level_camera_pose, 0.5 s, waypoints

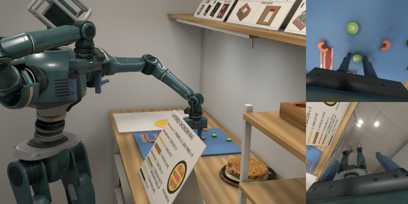R -222 314 1302, 0 100 0, -54 0 -84, 110. L 205 687 1848, -1 100 1, 98 0 19, 35. Base. Camera 711, 0 25 97, 100 0 0
R444578575500600500446500416110 L551672712499600501598500519035 B500500500

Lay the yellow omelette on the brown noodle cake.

L549661723500600501600500505035
